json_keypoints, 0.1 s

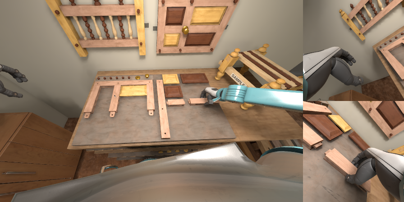R 411 -416 42, 0 -1 -100, 99 -16 0, 34, tips 15 23 124, 21 72 125, 4 73 125. L 470 421 286, 21 2 -98, -97 -10 -21, 54, tips 15 -12 125, 21 -81 126, 4 -82 125. Base. Head -11 55. Camera 115 -14 567, 56 -11 -82, -20 -98 0
{"right": {"points": [410.8, -415.2, 162.3, 384.3, -411.4, 42.3, 437.7, -420.3, 42.4], "thumb": [15.1, 23.3, 123.9], "index": [21.0, 72.1, 125.0], "middle": [3.8, 72.8, 124.6]}, "left": {"points": [445.0, 418.3, 403.6, 433.7, 417.4, 278.5, 506.0, 424.7, 293.9], "thumb": [15.1, -12.2, 124.6], "index": [21.4, -81.2, 125.6], "middle": [4.2, -81.7, 125.4]}, "base": [0.0, 0.0, 0.000], "head": [-0.199, 0.961]}

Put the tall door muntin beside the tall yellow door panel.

{"right": {"points": [410.7, -415.2, 170.9, 391.7, -412.6, 50.8, 430.3, -419.0, 50.9], "thumb": [18.0, 52.8, 114.2], "index": [20.0, 50.1, 119.0], "middle": [4.9, 60.7, 121.6]}, "left": {"points": [444.9, 418.4, 403.6, 433.6, 417.5, 278.5, 506.0, 424.8, 294.0], "thumb": [15.1, -11.4, 124.7], "index": [21.4, -81.9, 125.6], "middle": [4.2, -81.6, 125.4]}, "base": [-0.1, -0.1, 0.000], "head": [-0.196, 0.961]}
